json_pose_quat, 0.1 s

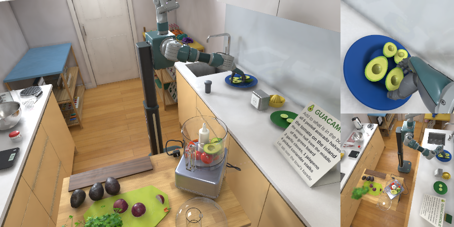R 652 -12 38, 0 0 -100, 98 -18 0, 76, tips 15 1 125, 21 92 125, 4 91 126, -12 88 122, -28 89 109. Base. Camera -342 -1436 886, 22 80 -56, 95 -31 -7
{"arm": {"position": [0.652, -0.012, 0.038], "rotation": [0.002, -0.767, -0.641, 0.000], "gripper": 0.076, "thumb": [0.015, 0.001, 0.125], "index": [0.021, 0.092, 0.125], "middle": [0.004, 0.091, 0.126], "ring": [-0.012, 0.088, 0.122], "little": [-0.028, 0.089, 0.109]}, "base": [0.000, 0.000, 0.000]}

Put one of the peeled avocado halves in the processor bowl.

{"arm": {"position": [0.640, -0.030, 0.073], "rotation": [-0.002, -0.781, -0.625, -0.004], "gripper": 0.060, "thumb": [0.016, 0.018, 0.125], "index": [0.020, 0.081, 0.125], "middle": [0.004, 0.087, 0.126]}}
